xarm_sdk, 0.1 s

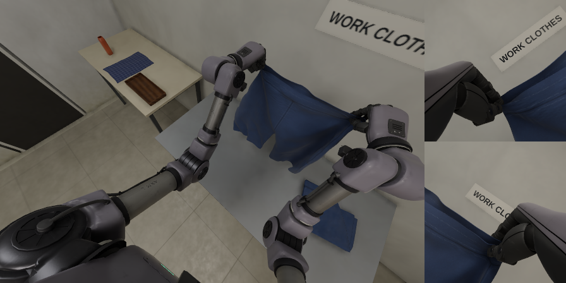R 669 -206 579, 68 12 -72, 71 12 69, 0, tips 14 39 125, 21 51 126, 5 50 126, -11 47 122, -28 48 110. L 742 136 579, 65 -24 -72, -68 25 -69, 0, tips 14 -42 123, 21 -51 126, 5 -43 123, -11 -47 122, -28 -48 109. Base. Head 31 63. Camera 214 33 935, 39 23 -89, 52 -85 0
right.set_servo_cartesian([669.2, -205.9, 579.4, 136.2, 0.1, 99.7])
right.set_gripper_position(0)
right.move_thumb(13.5, 39.1, 124.8)
right.move_index(20.7, 50.8, 125.8)
right.move_middle(5.0, 50.3, 126.3)
right.move_ring(-10.7, 46.7, 121.9)
right.move_little(-28.3, 48.4, 109.7)
left.set_servo_cartesian([742.3, 135.9, 579.4, -136.2, 0.0, -110.2])
left.set_gripper_position(0)
left.move_thumb(13.9, -41.8, 122.6)
left.move_index(20.7, -50.6, 125.7)
left.move_middle(5.0, -43.0, 123.3)
left.move_ring(-10.7, -46.8, 121.9)
left.move_little(-28.4, -48.5, 109.5)
base.move(0.0, 0.0, 0.0)
head.move(31.2, 63.1)

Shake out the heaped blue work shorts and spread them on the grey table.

right.set_servo_cartesian([693.8, -211.1, 568.9, 134.0, 0.3, 99.7])
right.move_thumb(20.5, 78.8, 102.8)
right.move_index(18.7, 25.7, 112.7)
right.move_middle(5.0, 37.5, 119.3)
right.move_ring(-10.8, 47.5, 121.9)
right.move_little(-28.8, 49.2, 109.7)
left.set_servo_cartesian([766.9, 130.6, 569.8, -134.1, 0.2, -110.2])
left.move_thumb(20.0, -73.6, 104.7)
left.move_index(18.5, -26.3, 112.9)
left.move_middle(5.0, -35.8, 118.6)
left.move_ring(-10.3, -46.9, 122.0)
left.move_little(-28.6, -48.4, 109.5)
base.move(-0.1, 0.0, 0.0)
